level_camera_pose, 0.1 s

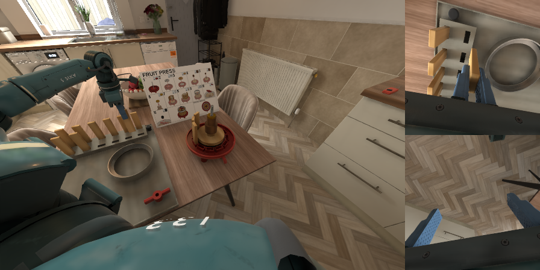R 447 163 33, 0 100 0, -90 0 43, 110. L -337 335 484, 0 100 0, 44 0 -90, 11. Base. Head 26 43. Camera 505, 0 68 73, 100 0 0
R612541258500600500410500543110 L416584371500600500544500410011 B500500500 E500500

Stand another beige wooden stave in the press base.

L429583375500600500544500410000 E499500
